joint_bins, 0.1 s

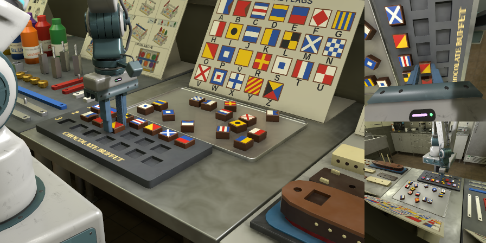R joints -16 33 18 125 -23 25 -44, 408 209 35, 0 0 -100, -100 -10 0, 29. Torso joints 528. Camera -62 -542 423, 61 68 -41, 74 -67 -2

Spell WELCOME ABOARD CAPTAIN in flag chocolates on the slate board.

128 128 128 128 128 128 128 90 128
